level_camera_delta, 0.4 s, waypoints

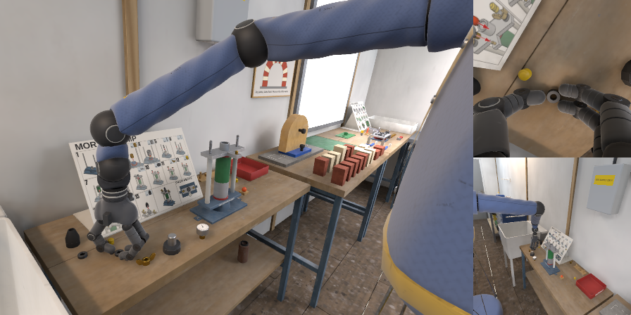R -284 526 614, 0 100 -1, 99 0 -11, 20, tips 0 -23 158, 15 20 159, -15 20 159. Base. Camera 528, 3 33 94, 100 -9 0

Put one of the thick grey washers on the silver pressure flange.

R500500500500500500499t500503501i500500501m500499501 B500500500
